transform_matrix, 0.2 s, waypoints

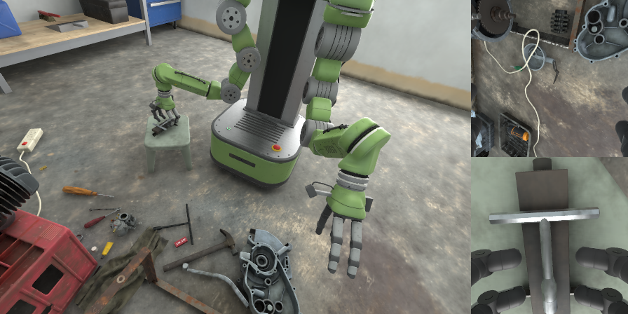R 239 -437 211, 8 0 -100, -3 -100 0, 43, tips 18 -30 131, 18 29 131, -18 29 131, -18 -29 131. L 615 392 431, 50 18 -85, -83 -16 -53, 126, tips 18 74 147, 18 -74 147, -18 -74 147, -18 74 147. Camera 941 249 907, -67 -27 -69, -46 88 11
right matrix: 0.997 -0.034 0.076 0.239 -0.034 -0.999 -0.003 -0.437 0.076 0.001 -0.997 0.211; gripper: 0.043; thumb: 0.018 -0.030 0.131; index: 0.018 0.029 0.131; middle: -0.018 0.029 0.131; ring: -0.018 -0.029 0.131
left matrix: 0.231 -0.835 0.500 0.615 -0.970 -0.160 0.182 0.392 -0.073 -0.527 -0.847 0.431; gripper: 0.126; thumb: 0.018 0.074 0.147; index: 0.018 -0.074 0.147; middle: -0.018 -0.074 0.147; ring: -0.018 0.074 0.147

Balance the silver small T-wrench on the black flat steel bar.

right matrix: 0.997 -0.033 0.076 0.239 -0.033 -0.999 -0.003 -0.436 0.076 0.001 -0.997 0.230; middle: -0.018 0.028 0.131
left matrix: 0.231 -0.835 0.499 0.615 -0.970 -0.160 0.182 0.392 -0.072 -0.526 -0.847 0.431
